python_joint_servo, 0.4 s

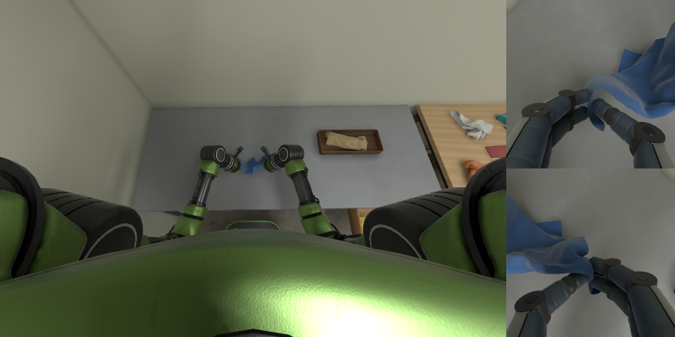R joints -14 -10 103 28 -85 55, 461 -86 955, 50 1 -87, 57 -76 32, 0, tips 0 -10 145, 12 6 147, -12 7 147. L joints -13 -10 104 28 -85 55, 459 96 955, 50 1 -87, -55 -77 -32, 0, tips 0 10 146, 12 -8 147, -12 -8 147. Torso joints 822. Base. Head 0 69. Camera 88 0 1802, 36 0 -93, 0 -100 0
right.servo_j([-0.250, -0.167, 1.799, 0.495, -1.485, 0.961])
right.gripper.move(0.000)
right.move_thumb(0.000, -0.010, 0.145)
right.move_index(0.012, 0.006, 0.147)
right.move_middle(-0.012, 0.007, 0.147)
left.servo_j([-0.230, -0.179, 1.811, 0.491, -1.484, 0.967])
left.gripper.move(0.000)
left.move_thumb(0.000, 0.010, 0.146)
left.move_index(0.012, -0.008, 0.147)
left.move_middle(-0.012, -0.008, 0.147)
torso.move(0.822)
base.move(0.000, 0.000, 0.000)
head.move(0.000, 1.200)

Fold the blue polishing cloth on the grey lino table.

right.servo_j([-0.247, -0.159, 1.733, 0.504, -1.459, 0.943])
right.move_thumb(0.000, -0.001, 0.142)
right.move_index(0.012, -0.002, 0.144)
right.move_middle(-0.012, -0.002, 0.143)
left.servo_j([-0.224, -0.172, 1.746, 0.499, -1.460, 0.947])
left.move_thumb(0.000, -0.001, 0.141)
left.move_index(0.012, 0.001, 0.144)
left.move_middle(-0.012, 0.001, 0.144)
head.move(0.002, 1.200)
